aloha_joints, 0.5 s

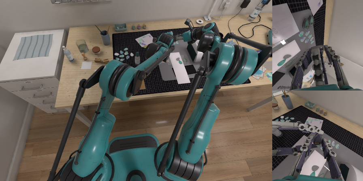R joints 27 43 121 46 68 117, 748 -351 894, 63 42 -65, 49 -87 -10, 31. L joints -37 52 117 -7 34 -54, 750 -335 891, 70 -44 -56, 67 14 73, 49. Torso joints 24. Camera 41 -11 1513, 48 -6 -88, -12 -99 0
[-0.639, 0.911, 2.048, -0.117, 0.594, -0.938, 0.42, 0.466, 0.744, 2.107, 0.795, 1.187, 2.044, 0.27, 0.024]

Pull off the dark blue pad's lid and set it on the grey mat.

[-0.640, 0.913, 2.046, -0.119, 0.595, -0.936, 0.55, 0.466, 0.745, 2.107, 0.796, 1.188, 2.045, 0.19, 0.024]
